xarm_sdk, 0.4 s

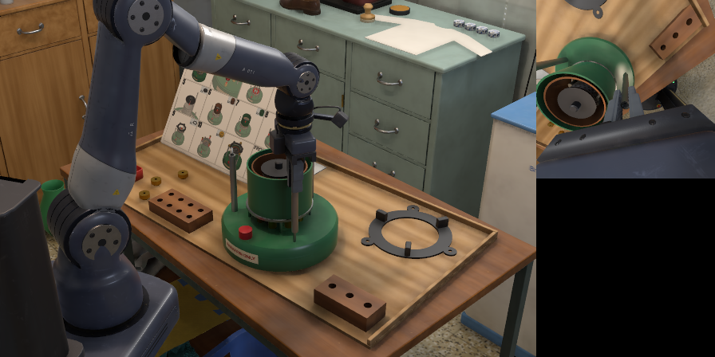R 374 -259 206, 0 0 -100, -82 -58 0, 13. Base. Camera -803 -616 946, 81 28 -51, 32 -95 -2
arm.set_servo_cartesian([373.6, -259.1, 206.1, -180.0, -0.2, -54.8])
arm.set_gripper_position(102)
base.move(0.0, 0.0, 0.0)

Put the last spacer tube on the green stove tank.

arm.set_servo_cartesian([373.4, -259.3, 180.5, -179.9, -0.3, -54.8])
arm.set_gripper_position(0)
